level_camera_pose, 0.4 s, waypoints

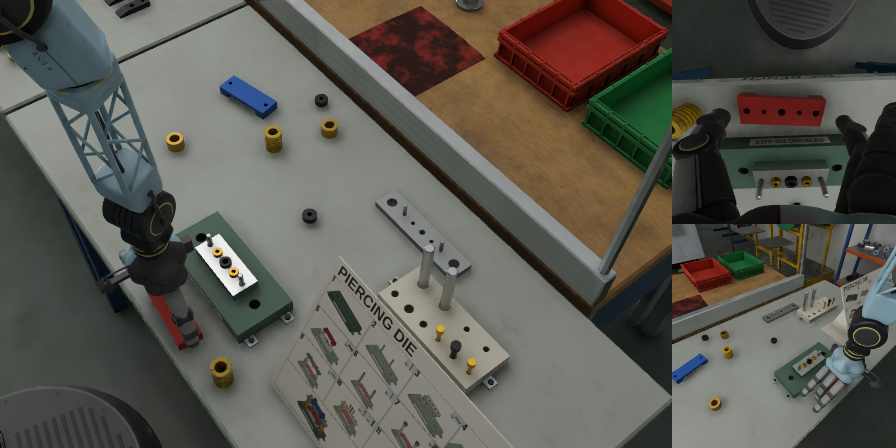R -295 1211 724, -1 100 1, -53 -1 84, 148, tips 0 -87 176, 30 125 157, 0 84 178, -30 125 157. Base. Camera 2118, 0 80 59, 100 0 0
R426803431499600501447499584148t500500500i500500500m500500500r500500500 B500500500

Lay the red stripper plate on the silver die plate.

R427809430499600500446499584148t500501500r500499500
